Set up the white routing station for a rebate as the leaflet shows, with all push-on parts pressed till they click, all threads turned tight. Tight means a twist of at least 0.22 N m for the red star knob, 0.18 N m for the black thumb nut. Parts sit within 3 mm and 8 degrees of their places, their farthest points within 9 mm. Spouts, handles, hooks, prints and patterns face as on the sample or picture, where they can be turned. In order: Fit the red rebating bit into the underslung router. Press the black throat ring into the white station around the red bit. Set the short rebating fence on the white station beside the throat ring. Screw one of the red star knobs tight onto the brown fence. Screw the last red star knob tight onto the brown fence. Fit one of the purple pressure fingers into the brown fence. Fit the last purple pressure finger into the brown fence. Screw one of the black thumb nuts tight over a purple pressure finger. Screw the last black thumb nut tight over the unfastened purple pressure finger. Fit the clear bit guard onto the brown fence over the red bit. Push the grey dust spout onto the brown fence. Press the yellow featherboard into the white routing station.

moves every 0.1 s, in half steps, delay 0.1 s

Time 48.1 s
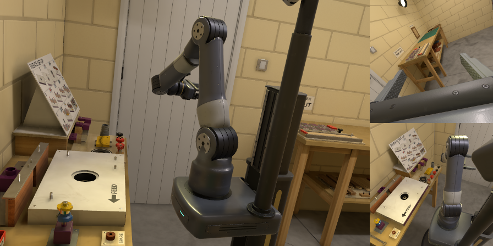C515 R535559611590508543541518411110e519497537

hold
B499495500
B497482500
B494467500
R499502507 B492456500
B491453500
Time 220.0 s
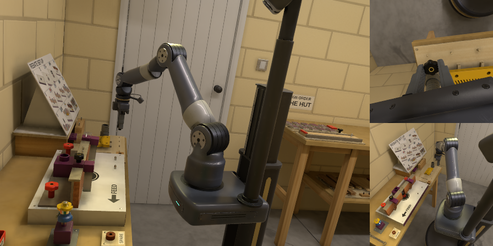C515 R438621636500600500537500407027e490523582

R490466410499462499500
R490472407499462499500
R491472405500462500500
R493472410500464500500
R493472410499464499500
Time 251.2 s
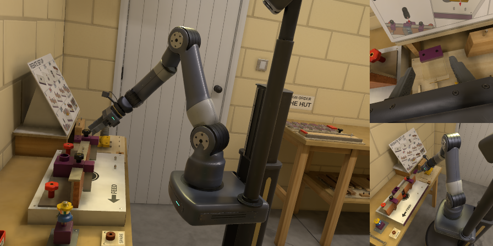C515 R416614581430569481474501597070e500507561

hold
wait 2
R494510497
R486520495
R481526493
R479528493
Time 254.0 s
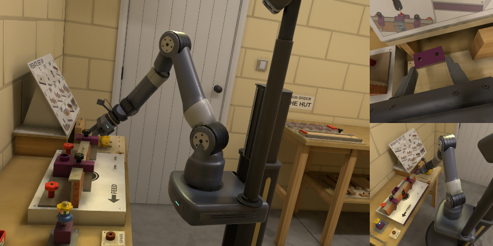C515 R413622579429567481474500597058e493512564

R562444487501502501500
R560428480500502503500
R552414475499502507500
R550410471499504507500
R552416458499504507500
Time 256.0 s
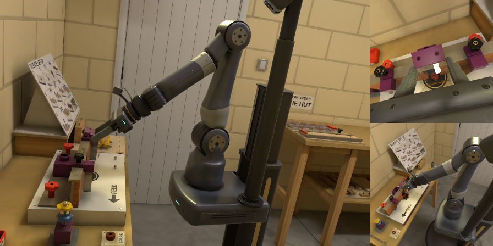C515 R438593510425565488484500599058e539496537

R481546473
R493502496500500500500 B500500500
B500500500
R496502496500500500500
hold
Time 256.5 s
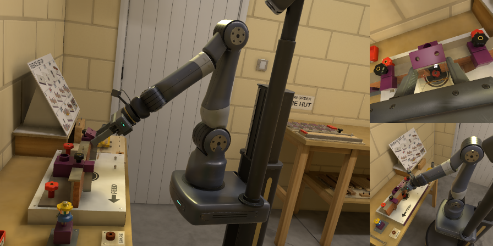C515 R439595508427567489484499599057e536496536

hold
R496502501
R497500503
R497498503
R499496504
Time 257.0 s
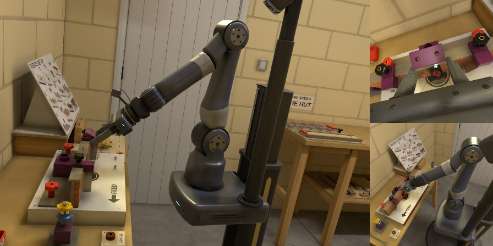C515 R439595508427567489484499599057e537496537

R507492504
R520488505500502497500
R527494504501506490500
R530508498501510482500
R530520490501514476500
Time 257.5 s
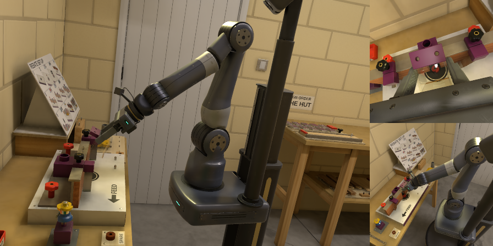C515 R443594508430571492487500599057e542497539

R531524488501518470500
R531532488501518467500
R528538485501518467500
R522546485501516470500
R515554487501514473500
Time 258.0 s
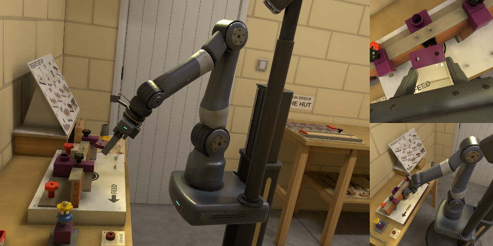C515 R451602505452588502504500600057e537496537

R508550491500512480500
R504542493500510486500
R501528496
R501520499500502497500
R501514501
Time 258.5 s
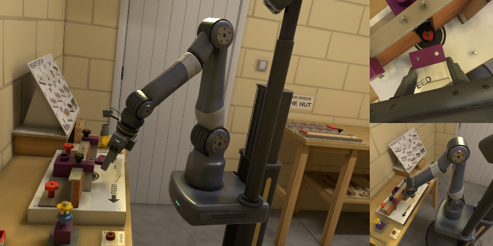C515 R453613502465594506512498599057e524497529

R500510503
R500506503
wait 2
R500498500
hold
R500498500500500500514
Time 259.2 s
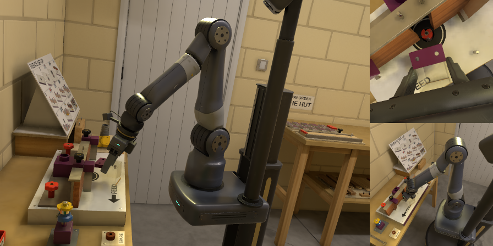C515 R453616503465594506512498599057e522498528

hold
hold
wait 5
R500500503
hold
hold
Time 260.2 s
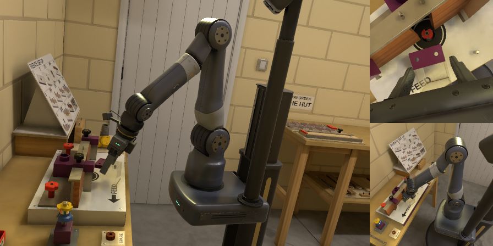C515 R453615503465594506512498599071e522498528

R497498503502500513500
R496496501503500525500
R499494501502500532500
R499494501502500535500
R499494501502500535500
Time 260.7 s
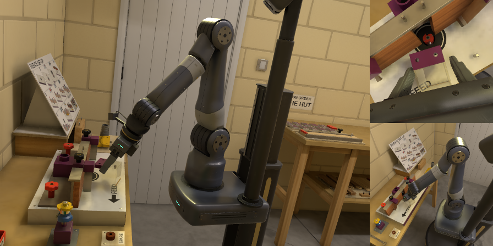C515 R452615503451587508512498599071e524497528

R497494500502500532500
R497494500502500527500
R497494500502500521500
hold
R500498500499500504500
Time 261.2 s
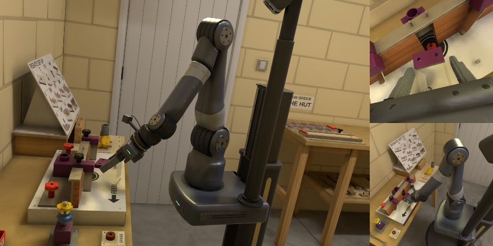C515 R452613503429570510512499599071e523498525

hold
hold
R499500501500498500460
R500500500500498500460
R500500500500498500460
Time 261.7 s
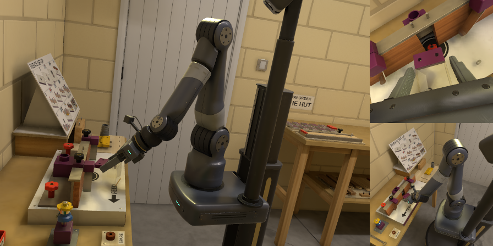C515 R451613503428568509512500599067e523498525

R500500500500500500460
R500500500500500500490
R500500500500500500490
R500500503499500501490
hold
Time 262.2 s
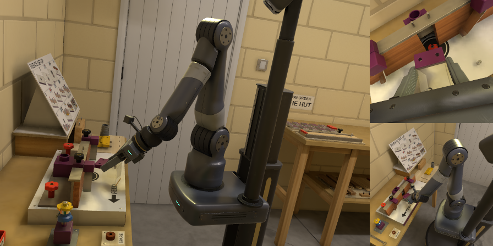C515 R451613503428568508511499599057e523498525

hold
hold
R499484501500496500500
R497464503500492500500
R496446504500490500500
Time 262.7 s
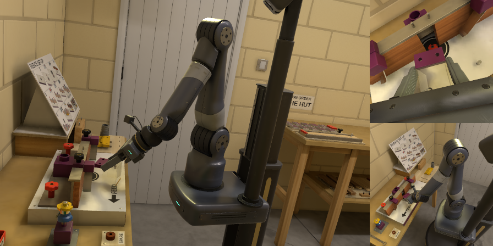C515 R451612503427568507510500600057e524498526

R490438507500486500500
R466450512500478500500
R445468517500472500500
R439486517501474501500
R446496512501480501500
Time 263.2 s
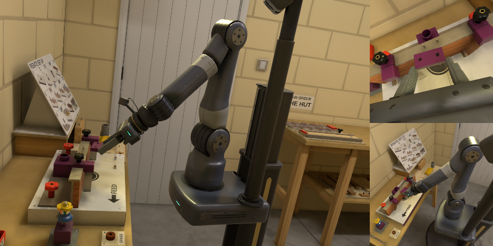C515 R445600505428569495493500600057e536496536

R459502505501488501500
R475504500
R487500499500498500500
hold
hold
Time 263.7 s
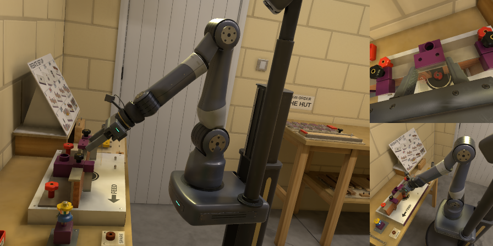C515 R435600506429569488483500598057e530496534

hold
R500508500
R500516500
R499518501
R501518501
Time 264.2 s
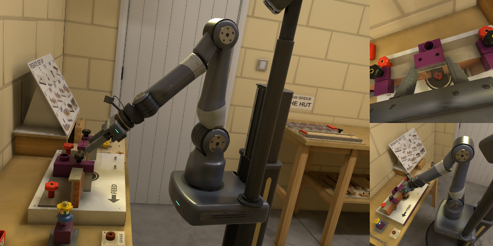C515 R435602506429569488482500598057e528497533

R501518501
R499516499499500499500
R499512501
R500516500
R500520500
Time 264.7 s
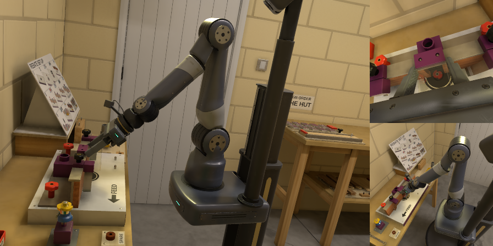C515 R435604506428568487482500598057e524497532

R500524500
hold
hold
R500524500
hold
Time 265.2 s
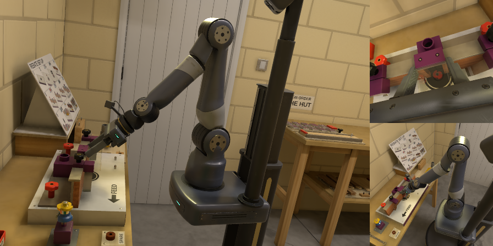C515 R435605506427567487482500598057e524497532

hold
R499516501
R499508501
R499502501
R500496500
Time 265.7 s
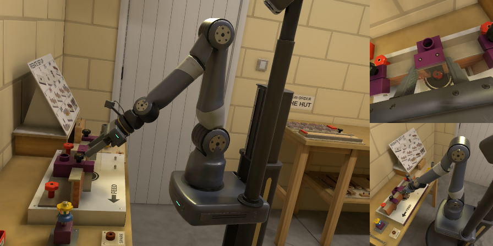C515 R435605506427568487483500598057e524497532

hold
hold
hold
R501498501500500500500
hold
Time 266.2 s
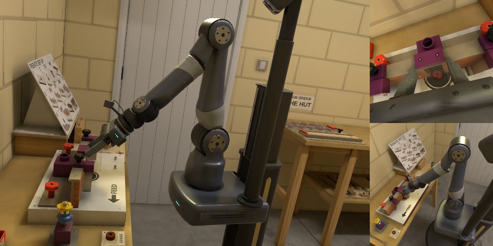C515 R435605506428569487483500598057e525497532

hold
hold
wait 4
R500498500500500500512
hold
hold
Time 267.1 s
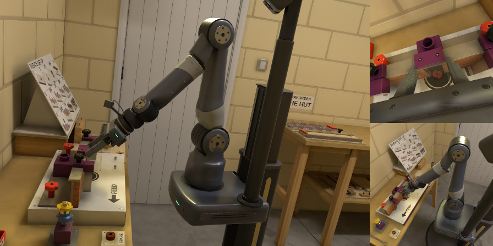C515 R435605506428569487483500598059e525497532

hold
hold
R499500501
hold
hold
hold
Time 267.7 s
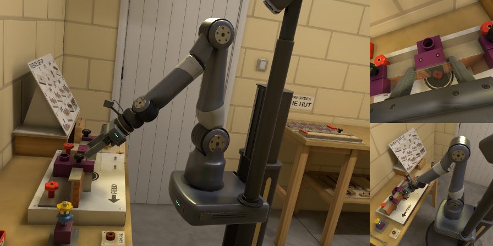C515 R435605506428569487483500598069e525497532

R501496501
R504494501
R504492501
R504488501
R507480501
R513470507499498501476
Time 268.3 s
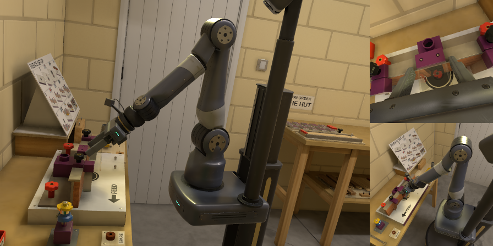C515 R436603506428569487483500599069e527497533

R519452524497496509500
R521440545496494516500
R513462573497494511500
R498494598500494506500
R489510609501494501500
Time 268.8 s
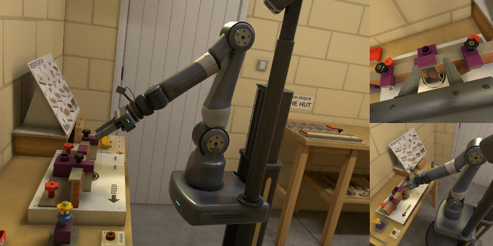C515 R440592515424563483479501598045e544497538

R488514611501492499500
R489516609503492497500
R488516611501494499500
R488516611501494499500
R489516609503494497500
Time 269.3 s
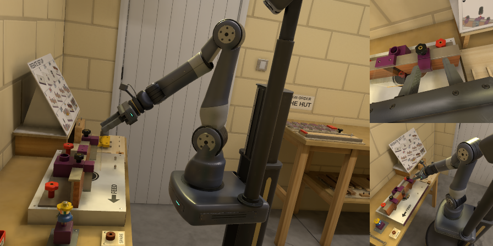C515 R437596544426563478472501596045e534496537

R489516609503494497500
R489514609501494499500
R489514609501492499500
R491516608501492499500
R489516606501492499500
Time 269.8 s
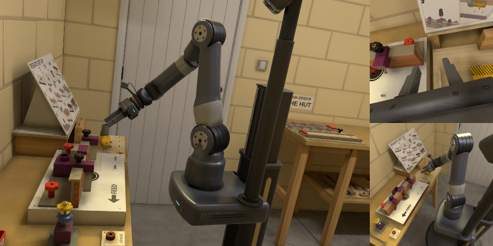C515 R435600573429565473465501594045e519499551

R489514609500494497500
R489514606501494499500
R491514605501492499500
R489514606501492499500
R489514606501492499500
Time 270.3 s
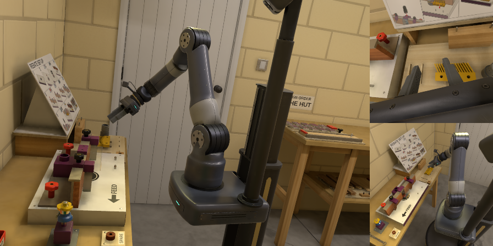C515 R432604602432566468458501591045e509508571

R491514605501492499500
R491514602501492499500
R492512592501494499500
R490514579501494499500
R486524555501494501500
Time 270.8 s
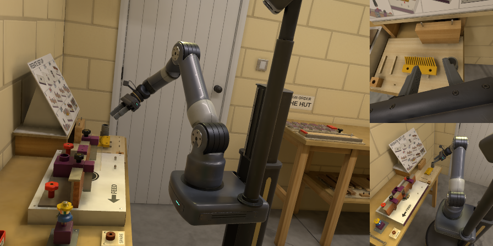C515 R430608631436567463451501587045e503522591

R482532530501494501500
R483528509
R487522499
R494512494
hold
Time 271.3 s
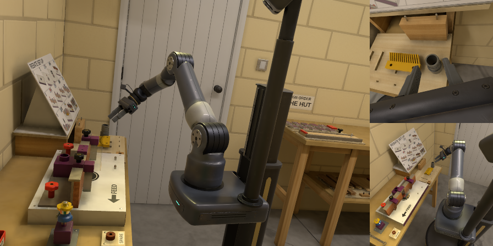C515 R426615639437567460447501585045e499532599

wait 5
R500498497
hold
hold
R501498499
hold
R499504496
R491518492
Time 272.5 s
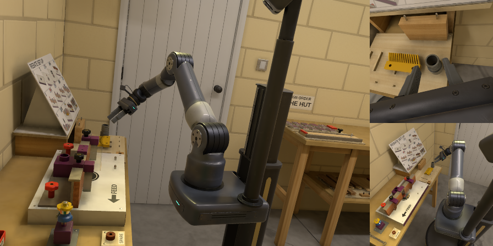C515 R426615638437567461447501585045e499532599

R484530490499500499500
R483536489
R481536488
R483532486
R487526488
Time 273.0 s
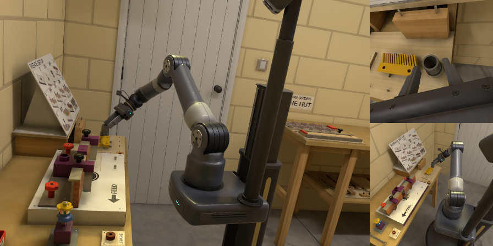C515 R421624636438567460447502585045e494537600

R493518493
R496510496
hold
hold
R501498499500500500460
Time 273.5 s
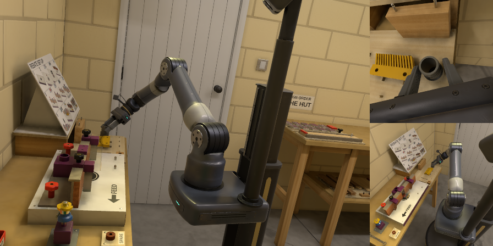C515 R419628635438567460447502585045e493538600

R501498499500500500460
R501498499500500500460
R501498499500500500465
hold
hold
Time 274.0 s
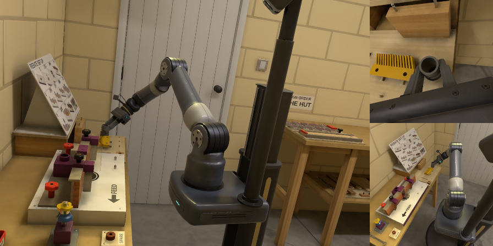C515 R419628635438567460447502585031e493538600

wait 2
R500482497
R500464497
R501448493
R500436486
R501428467
R500426448
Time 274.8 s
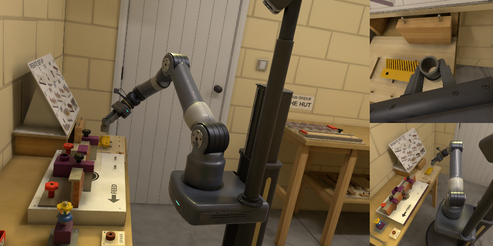C515 R419616633437567460448502585031e496529595

R501436424
R500450405
R499464397
R499470394
R499472394
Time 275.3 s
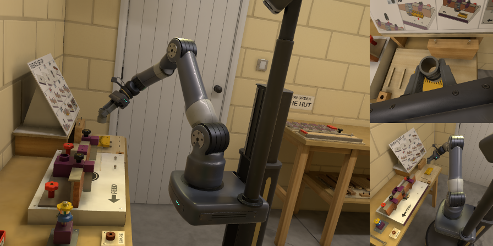C515 R419603613437567460448501585031e500516581

R499472394
R499472394499498501500
R499472394
R499472394
R499472394
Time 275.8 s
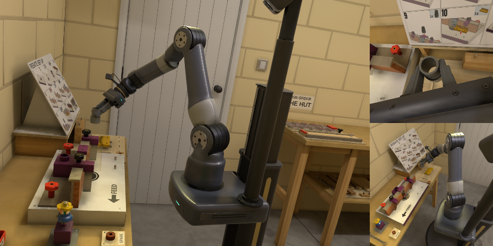C515 R418595581437567460447501585031e507504559

R499472394
R499472394499500501500
R501472395
R501472395499498501500
R499472394
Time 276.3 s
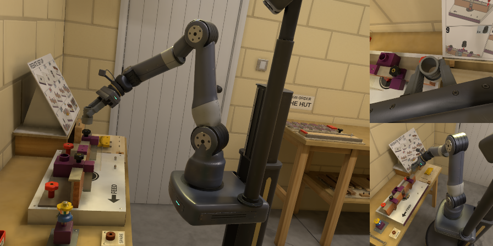C515 R418588555437567460447501585031e515499547

R498472395497498503500
R499472394
R499474397
R501480395
R499488397
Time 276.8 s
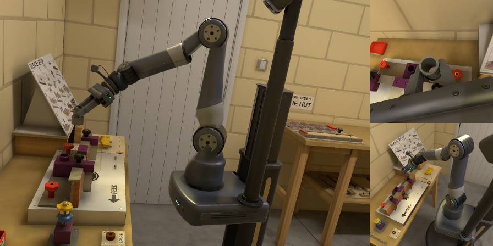C515 R417581527436565459446501584031e524497538

R500514402
R498538415
R499556443501500499500
R499564469503502497500
R500558489
